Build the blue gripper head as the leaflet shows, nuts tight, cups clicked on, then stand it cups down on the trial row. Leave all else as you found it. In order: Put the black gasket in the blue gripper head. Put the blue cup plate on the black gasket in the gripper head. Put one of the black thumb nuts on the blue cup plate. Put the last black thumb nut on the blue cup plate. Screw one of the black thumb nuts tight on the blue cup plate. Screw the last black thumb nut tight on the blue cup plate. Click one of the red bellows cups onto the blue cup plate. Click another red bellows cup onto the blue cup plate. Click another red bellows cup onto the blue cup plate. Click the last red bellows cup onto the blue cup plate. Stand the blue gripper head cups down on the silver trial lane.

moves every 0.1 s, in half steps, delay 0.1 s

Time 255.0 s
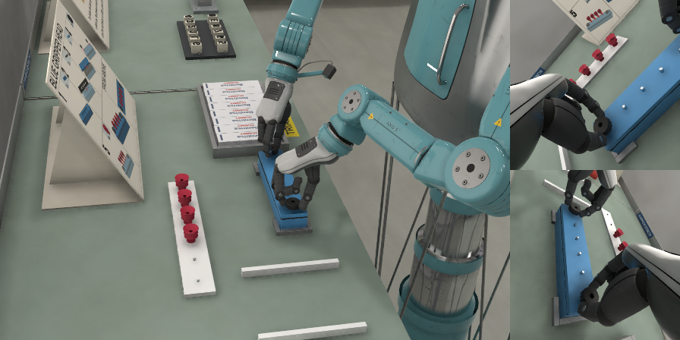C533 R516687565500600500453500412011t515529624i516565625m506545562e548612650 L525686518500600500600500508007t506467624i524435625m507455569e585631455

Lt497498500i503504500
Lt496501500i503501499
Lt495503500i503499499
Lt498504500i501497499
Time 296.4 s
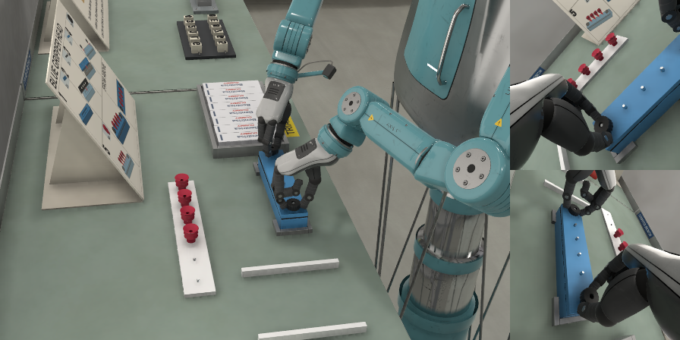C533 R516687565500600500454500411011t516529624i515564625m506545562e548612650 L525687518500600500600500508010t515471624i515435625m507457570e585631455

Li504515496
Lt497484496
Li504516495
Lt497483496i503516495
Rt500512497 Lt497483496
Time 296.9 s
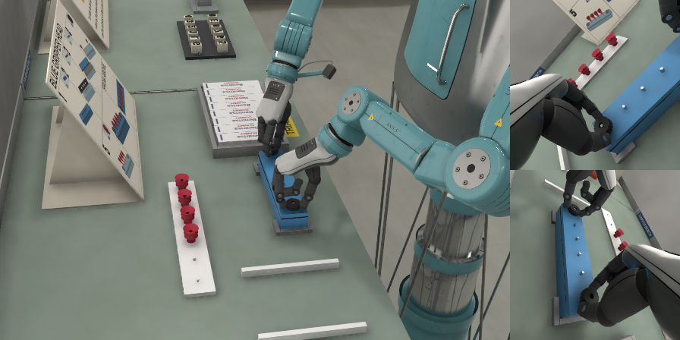C533 R516687565500600500454500411011t516529624i515564625m506545562e548612650 L525687518500600500600500508009t514470625i518435625m506457570e585631456

Li502517495
Lt499485497i501514496
Lt496491498i501509497
Lt492499499i502501499
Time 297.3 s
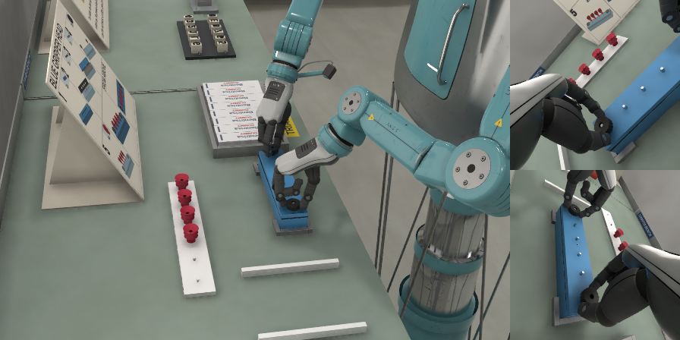C533 R516687565500600500453500411011t515529624i515564625m506545562e548612650 L525687518500600500600500508009t513470626i523436626m506457570e585631456

Lt490502499i503497500
Lt494503499i501497500
Lt502505500i497496500
Lt508504500i493497500
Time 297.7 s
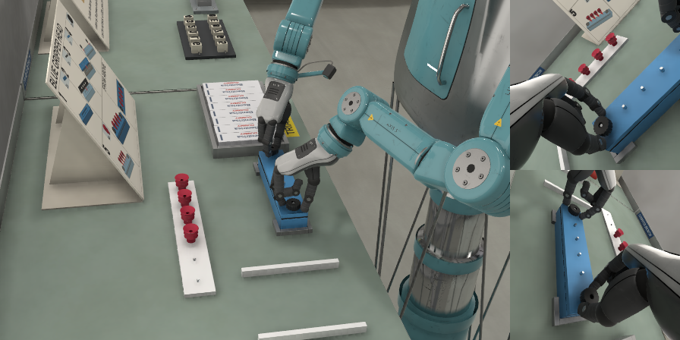C533 R516687565500600500453500411011t515529624i515564625m506545562e548612650 L525687518500600500600500508012t505472625i525433626m506457570e585631456

Lt509503500i491498500
Lt499500500i501500500
Lt502501500i498500500m500500503
Lt503501500i498500500m500500504
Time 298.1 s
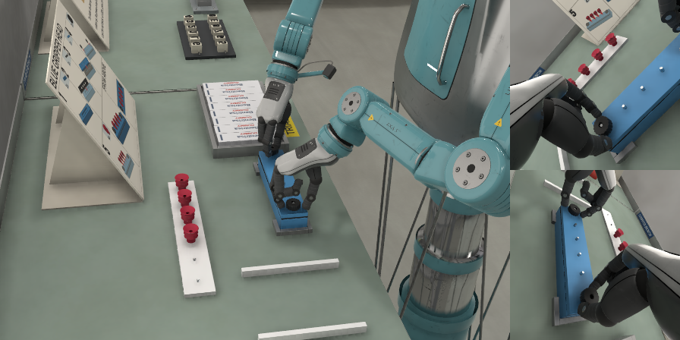C533 R516687565500600500453500411011t515529624i515564625m506545562e548612650 L525687518500600500600500508017t511475625i519431626m506457570e585631456

Lt505495500i495499500
Lt502492500i497504500
Lt501493500i499505500
Lt500499500i500506500
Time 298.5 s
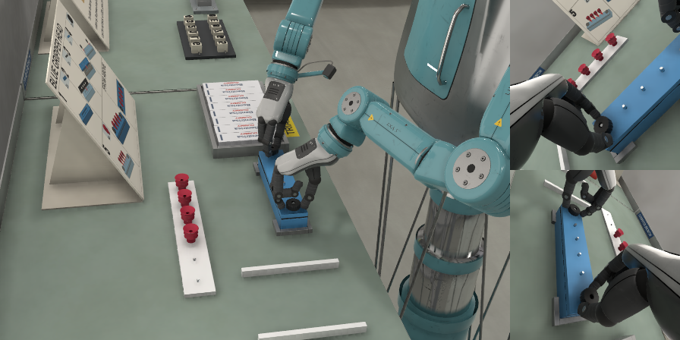C533 R516687565500600500453500411011t515529624i515564625m506545562e548612650 L525687518500600500600500508012t515472625i515432626m507457574e585631456

Lt500497499i500502499
Lt501492498i501507498m500500499
Lt501486496i501511497m500500497
L500500500t502483495i502514496
Lm500500497
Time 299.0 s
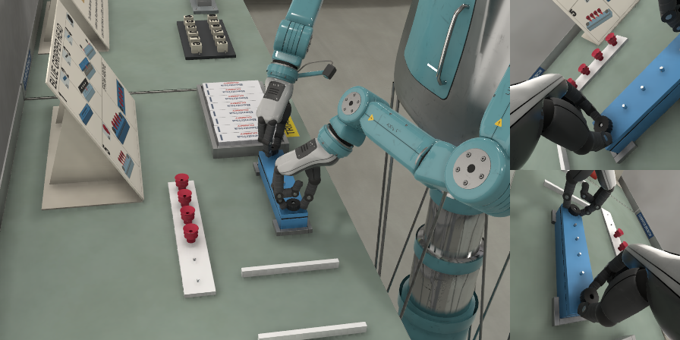C533 R516687565500600500453500411011t515529624i515564625m506545562e548612650 L525687518500600500600500508010t515470625i515434625m507457572e585631455

Lt501485496m500500497
Lm500500497
Lm500500497
hold
Lm500500497
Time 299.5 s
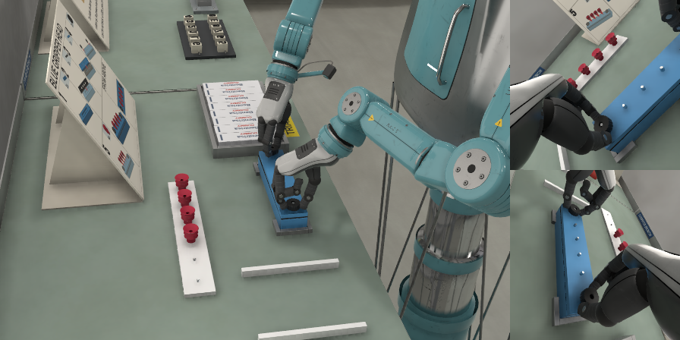C533 R516687565500600500453500411011t515529624i515564625m506545562e548612650 L525687518500600500600500508009t515470625i515435625m507457568e585631455

hold
Lm500500497
hold
hold
Lm500499498
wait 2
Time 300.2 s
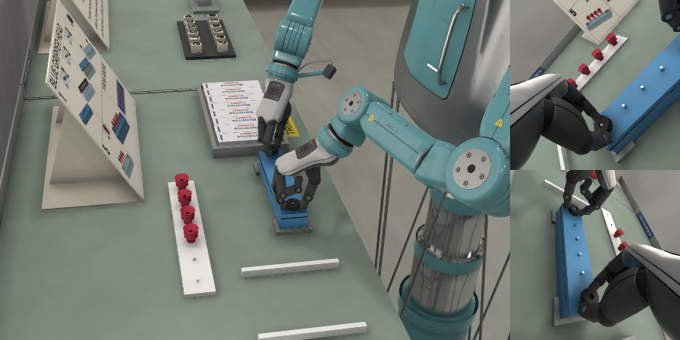C533 R516687565500600500453500411011t515529624i515564625m506545562e548612650 L525687518500600500600500508010t515470625i515435625m507456563e585631455

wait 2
Lt501489497i502510497m500500501
Lt500502500i500498500m500500502
Lt500505500i500495500m500500503
hold
Lm500500503
hold
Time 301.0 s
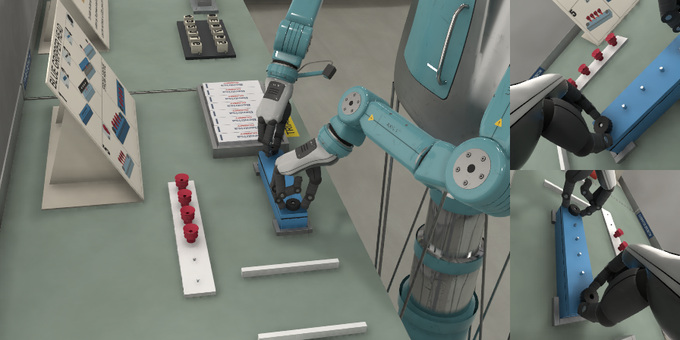C533 R516687565500600500453500411011t515529624i515564625m506545562e548612650 L525687518500600500600500508016t515474625i515431625m507456565e585631455

hold
Lt500495499i500505499m500500501
Lt501488498i501512498m500500501
Lt501482497i502517497
Lt498484496i503516496m500500501
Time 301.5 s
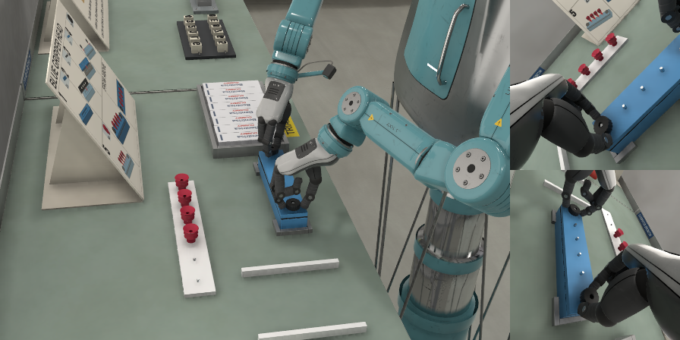C533 R516687565500600500453500411011t515529624i515564625m506545562e548612650 L525687518500600500600500508012t515471624i515433625m507456568e585631455

Li503516496
Lt497484496m500500501
Li504516495
Lt497482496i505517495
Lt497481496
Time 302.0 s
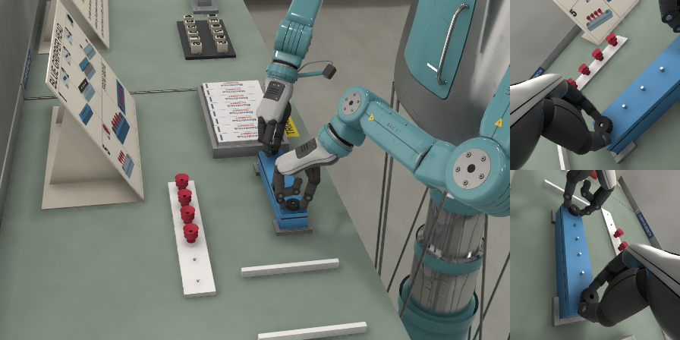C533 R516687565500600500453500411011t515529624i515564625m506545562e548612650 L525687518500600500600500508010t513470625i517434625m507456569e585631455

Li503518495
Lt497480496i501518495m500500501
Li500519495
Lt489494498i503505499
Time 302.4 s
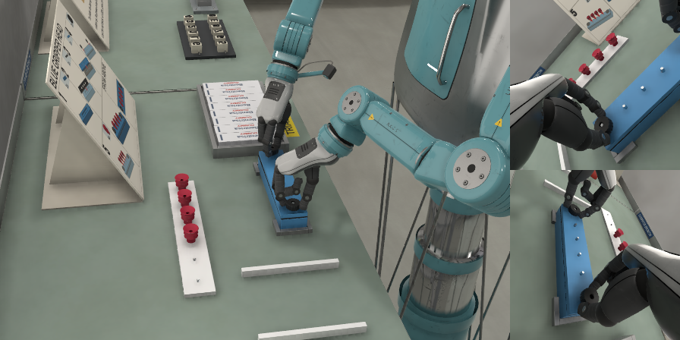C533 R516687565500600500453500411011t515529624i515564625m506545562e548612650 L525687518500600500600500508008t512469626i525436626m507456569e585631456

Lt488496498i505503499
Lt488497498i505501499
Lt496502499i501498499
Lt505506500i495494500
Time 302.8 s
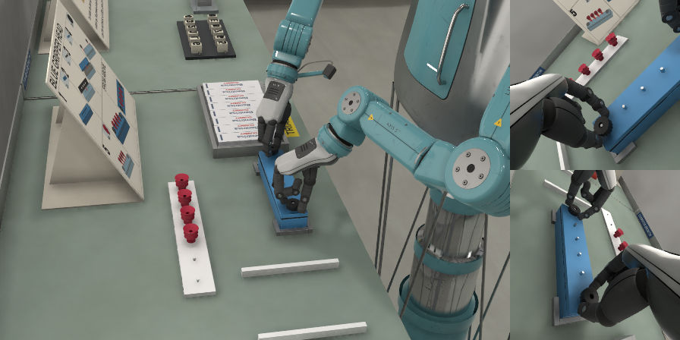C533 R516687565500600500453500411011t515529624i515564625m506545562e548612650 L525687518500600500600500508004t500466625i531438626m507456570e585631456

Lt512508500i488493500
Lt515507500i486494500
Lt511502500i490499500
Lt506493499i495508499
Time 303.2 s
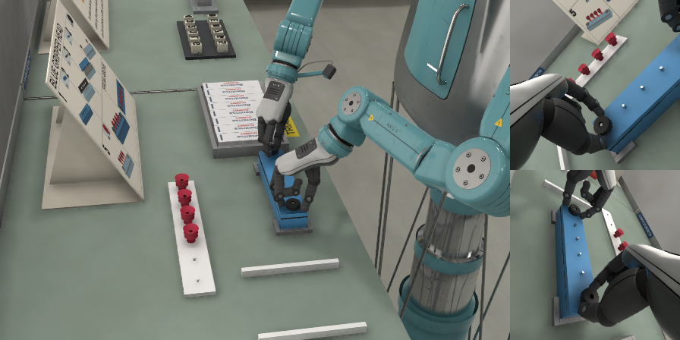C533 R516687565500600500453500411011t515529624i515564625m506545562e548612650 L525687518500600500600500508014t509472625i521431625m507456570e585631455

Lt503485497i500515497
Lt502483496i501517496
Lt498485496i502516496
Lt498485496i503516496
Lt498484496i504516495
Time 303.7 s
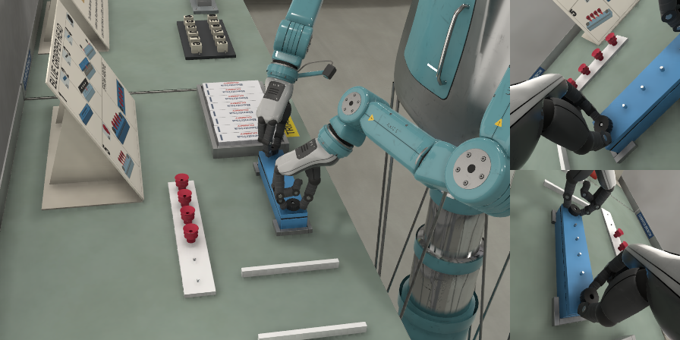C533 R516687565500600500453500411011t515529624i515564625m506545562e548612650 L525687518500600500600500508009t513470625i515435626m507456570e585631455

Lt498483496i505516495
Lt497482496
Li504517495
Rt499512497 Lt497481496
Lt498481496i501518495
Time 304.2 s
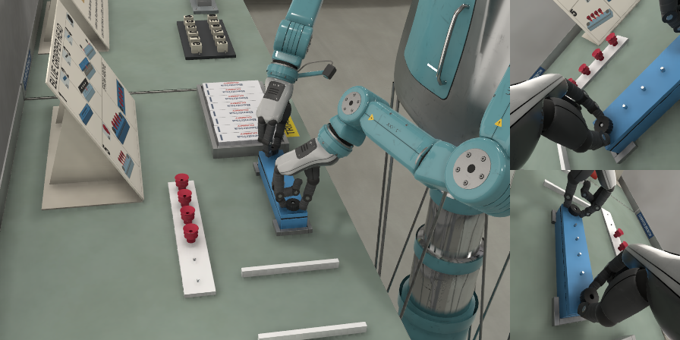C533 R516687565500600500453500411011t515529624i515564625m506545562e548612650 L525687518500600500600500508009t512469625i521435626m507456570e585631456

Lt498481496
Lt498487497i499512496
Lt493495498i502505498
Lt489499498i504500499
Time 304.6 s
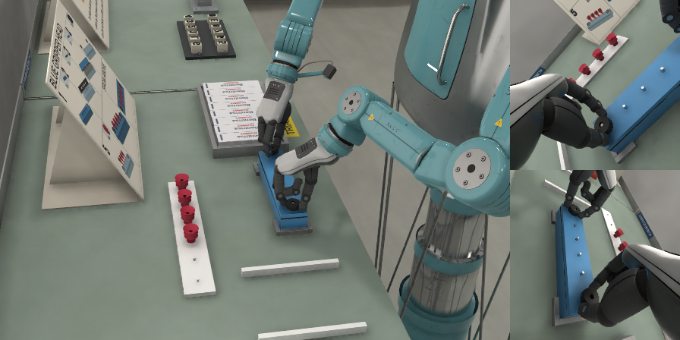C533 R516687565500600500453500412011t515529624i515564625m506545562e548612650 L525687518500600500600500508008t510469626i526436626m507456570e585631456

Lt491500498i503499499
Lt500505500i497496500
Lt509507500i491494500
Lt513506500i488495500
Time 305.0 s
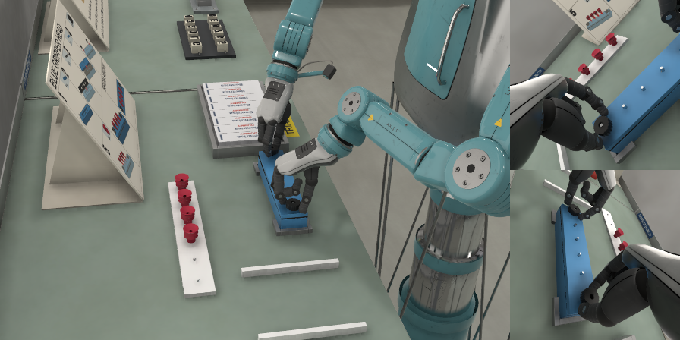C533 R516687565500600500453500412011t514528624i515564625m506545562e548612650 L525687518500600500600500508008t501469625i529435625m507456570e585631456

Lt499499500i501501500
Lt501501500i498500500m500500502
Lt504502499i495500500m499501504
Lt508503499
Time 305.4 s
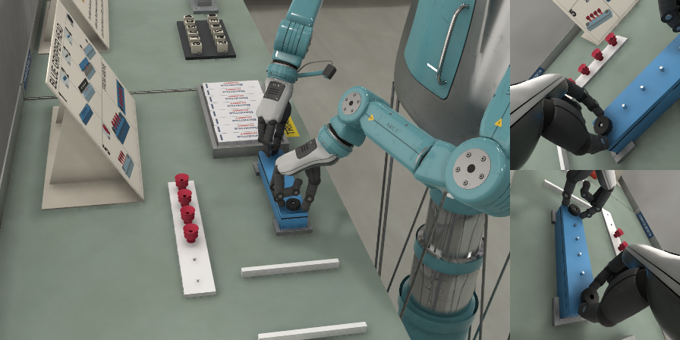C533 R516687565500600500453500412011t514528624i515564625m506545562e548612650 L525687518500600500600500508013t507472625i523432626m507456570e585631455

hold
Lt502494500i499503500m500500501
Lt501495500i500505500
Lt500495500i500506500
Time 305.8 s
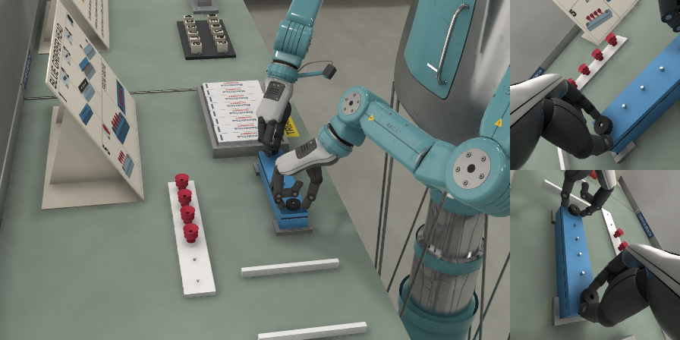C533 R516687565500600500453500412011t514528624i515564625m506545562e548612650 L525687518500600500600500508015t515474624i515431626m506457574e585631455

Lt500501500i500506500
Lt500496499i500504499
Lt501491498i501507498m500500498
Lt502486496i502511496m500500497
Rt501513497i502489497 Lt501487497
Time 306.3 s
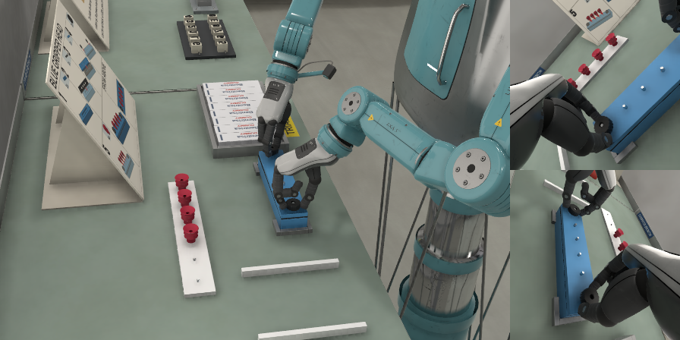C533 R516687565500600500453500412011t514528624i515564625m506545562e548612650 L525687518500600500600500508011t515472624i515435626m506457574e585631455

Lt501487496i502512496m500500497
Lm500500497
Li501513497m500500497
Lt501487497m500500497
Lm500500497
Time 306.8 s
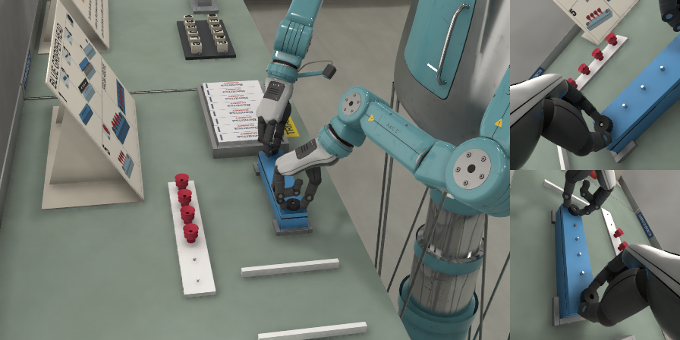C533 R516687565500600500453500412011t515529624i515564625m506545562e548612650 L525687518500600500600500508009t515470624i515435625m506457569e585631455

Li502513496m500500497
Lm500500497
hold
hold
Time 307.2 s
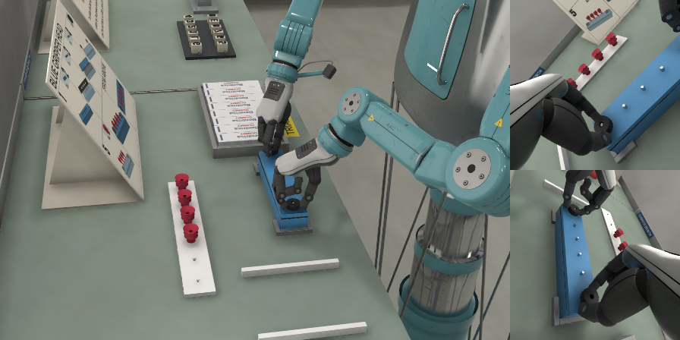C533 R516687565500600500453500412011t515529624i515564625m506545562e548612650 L525687518500600500600500508009t515470624i515435625m506457565e585631455

Lt502486496m500499498
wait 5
Lt501492498i501508498m500500501
Lt500503500i500497500m500500502
Lt500505500i500495500m500500503
Lm500500503
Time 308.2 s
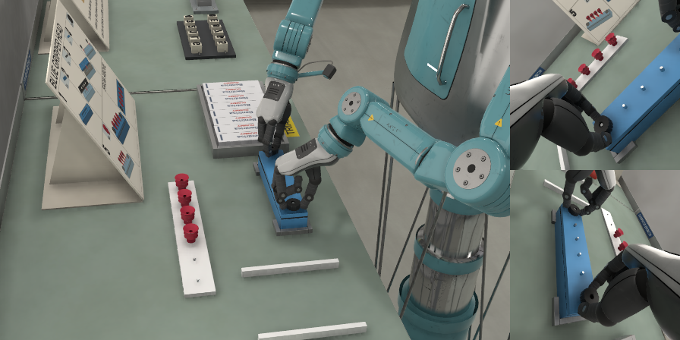C533 R516687565500600500453500412011t515529624i515565625m506545562e548612650 L525687518500600500600500508012t514472624i515433625m506456564e585631455

hold
Lm500500502
Lt500499500i500501500
Lt501494499i501506499m500500502
Lt501487498i501513498
Lt501482496i502517496
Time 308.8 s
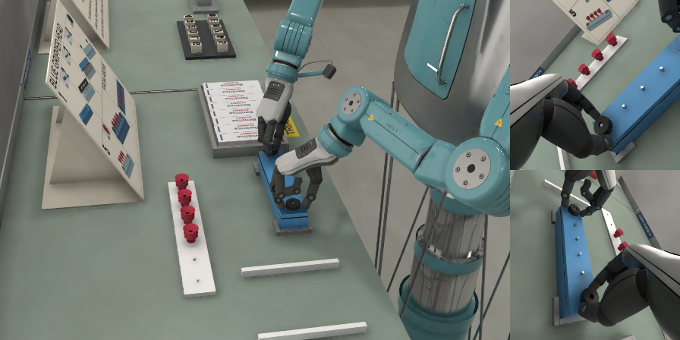C533 R516687565500600500453500412011t515529624i515565625m506545562e548612650 L525687518500600500600500508015t515474624i515431625m506456567e585631455

Lt497484496i502516496
Li503516496m500500501
Lt498484496i504516496
Lt498484496
Lt497482496i504517495
Li504518495
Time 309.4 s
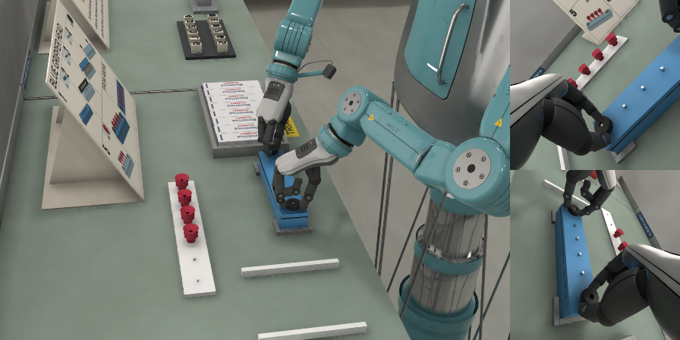C533 R516687565500600500453500412011t515529624i515564625m506545562e548612650 L525687518500600500600500508009t513470624i517435626m507456569e585631455

Lt497481496i504518495
Lt497480496
Li500519494
Lt490495499i504505499
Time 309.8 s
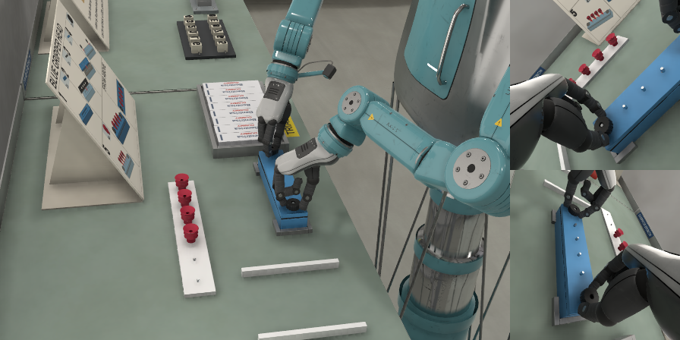C533 R516687565500600500453500412011t515529624i515565625m506545562e548612650 L525687518500600500600500508008t510469626i524436626m507456569e585631456

Lt488497498i505503499m500500501
Lt489498498i504501499
Lt498503499i500497499
Lt506507500i493494500
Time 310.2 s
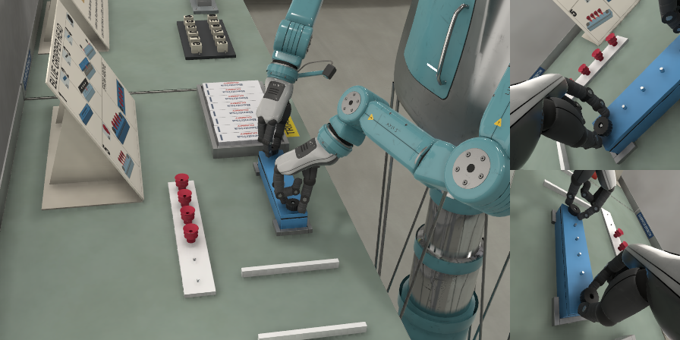C533 R516687565500600500453500412011t515529624i515565625m506545562e548612650 L525687518500600500600500508003t499466624i531438626m507456570e585631456

Lt513508500i487493500
Lt514507500i486495500
Lt510500499i491501499
Lt505491498i496509498
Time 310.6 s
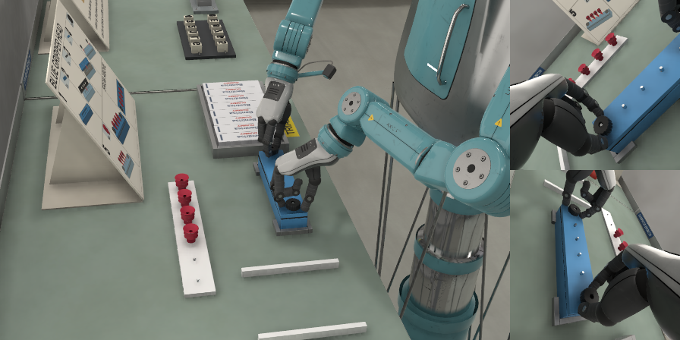C533 R516687565500600500453500412011t515529624i515565625m506545562e548612650 L525687518500600500600500508014t510473625i519431625m507456570e585631455

Lt503484497i501516497
Lt498484496i502517496
Rt502513496 Li503516496
Lt498485496
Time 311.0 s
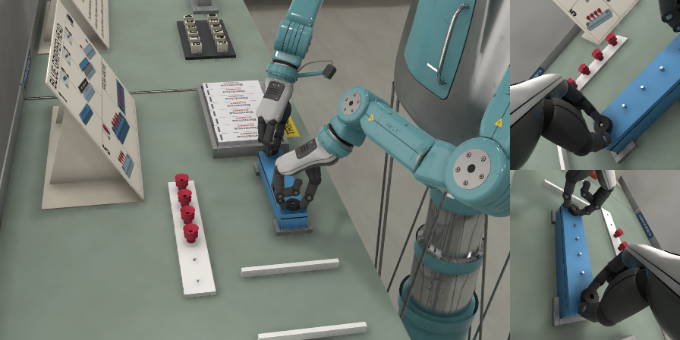C533 R516687565500600500453500412011t515529624i515565625m506545562e548612650 L525687518500600500600500508009t513470624i515435625m507456570e585631455

Lt499484496i504516495
Lt498483496
Li504517495
Lt497482496i503518495
Li503518495
Lt498481496
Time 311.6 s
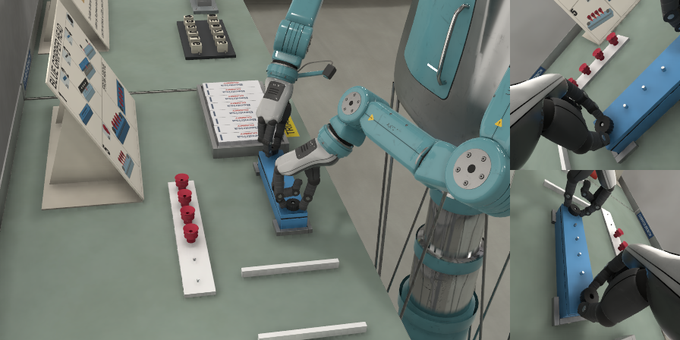C533 R516687565500600500453500411011t515529624i515565625m506545562e548612650 L525687517500600500600500508009t512469625i521435626m507456570e585631455

Lt501484497i500515495
Lt498489498i500511497
Lt492497499i503504499
Lt490500498i505500499
